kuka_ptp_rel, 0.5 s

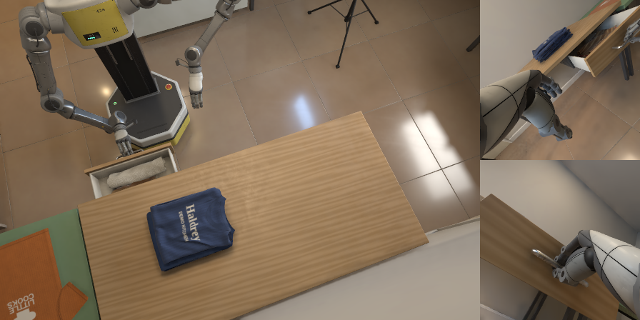R joints 21 24 -86 62 -81 -82 140, 539 -103 710, 89 0 -46, 46 0 89, 0, tips 17 40 133, 25 50 133, 6 49 132, -11 52 129. L joints 12 82 -74 130 -29 -41 100, 404 314 831, 17 -4 -98, -95 26 -17, 79, tips 11 -3 134, 25 -99 135, 7 -99 135, -11 -99 131. Torso joints 773. Base. Camera 1333 218 2459, -31 11 -94, 34 94 0

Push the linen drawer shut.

R: PTP_REL {A1 4.61, A2 -2.48, A3 1.04, A4 -7.71, A5 2.21, A6 4.36, A7 4.16}
R: SET_index({index_x -0.4, index_y -0.9, index_z -0.2})
L: PTP_REL {A1 -0.05, A2 0.03, A3 0.01, A4 0.05, A5 -0.07, A6 -0.03, A7 0.03}
